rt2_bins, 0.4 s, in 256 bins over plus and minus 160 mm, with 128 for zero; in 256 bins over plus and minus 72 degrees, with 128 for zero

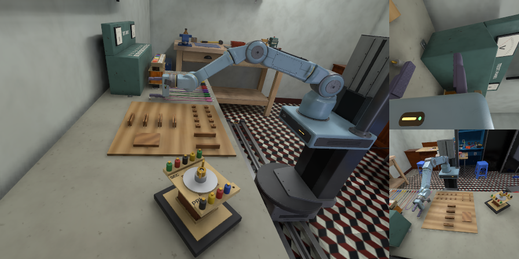R 929 -38 100, 100 0 -3, 3 0 100, 72. Base. Camera 809 878 377, -11 -85 -51, -99 7 9

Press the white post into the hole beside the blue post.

0 132 130 128 128 128 128 0 128 128 128
